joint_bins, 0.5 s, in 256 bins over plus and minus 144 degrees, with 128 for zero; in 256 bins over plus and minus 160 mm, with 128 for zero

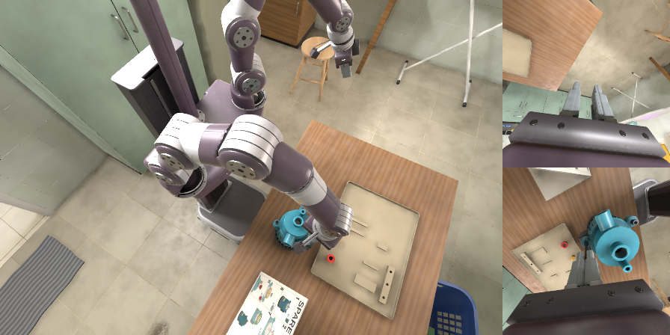R joints -9 29 25 86 0 40 -67, 481 -122 269, 0 0 -100, -97 24 0, 5. L joints 42 -5 13 126 -1 20 -20, 328 429 421, 32 30 -90, -38 91 16, 24. Torso joints 812. Base. Camera 395 -318 1004, -25 37 -89, 86 51 -3

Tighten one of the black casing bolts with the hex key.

128 127 128 129 128 127 179 0 128 128 128 128 128 128 128 64 128 128 128 128
